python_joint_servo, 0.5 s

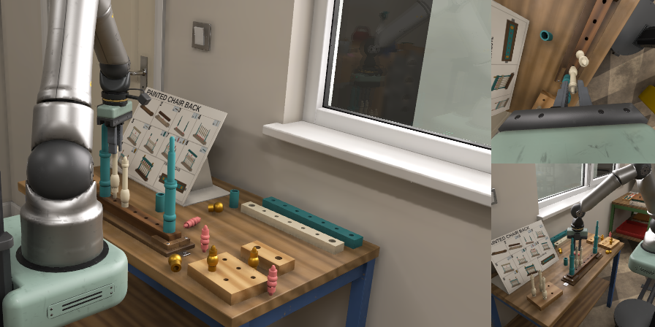R joints -53 28 -9 103 5 50 102, 390 370 192, 0 0 -100, -86 -50 0, 17. Torso joints 492. Base. Camera -441 -921 657, 68 66 -31, 71 -70 7
arm.servo_j([-0.932, 0.491, -0.152, 1.790, 0.089, 0.867, 1.784])
arm.gripper.move(0.017)
torso.move(0.492)
base.move(0.000, 0.000, 0.000)

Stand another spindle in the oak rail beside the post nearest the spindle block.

arm.servo_j([-0.923, 0.508, -0.145, 1.799, 0.102, 0.841, 1.772])
arm.gripper.move(0.000)
